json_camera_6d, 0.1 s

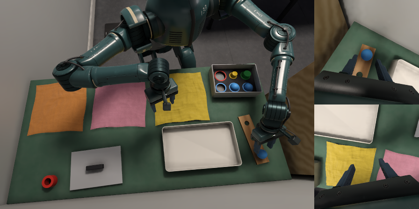R 24 1 694, 9 49 87, -90 42 -14, 70. L 442 180 714, 19 76 62, -94 32 -10, 53. Base. Camera 798, -1 -34 -94
{"right": {"position": [0.024, 0.001, 0.694], "rotation": [0.436, 0.764, -0.475, -0.895, 0.421, -0.144], "gripper": 0.070}, "left": {"position": [0.442, 0.180, 0.714], "rotation": [0.279, 0.564, -0.778, -0.941, 0.324, -0.102], "gripper": 0.053}, "base": [0.000, 0.000, 0.000]}

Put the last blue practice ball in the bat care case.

{"right": {"position": [0.024, 0.002, 0.694], "rotation": [0.436, 0.764, -0.475, -0.895, 0.421, -0.144], "gripper": 0.070}, "left": {"position": [0.444, 0.191, 0.722], "rotation": [0.279, 0.563, -0.778, -0.940, 0.324, -0.103], "gripper": 0.050}, "base": [0.000, 0.000, 0.000]}
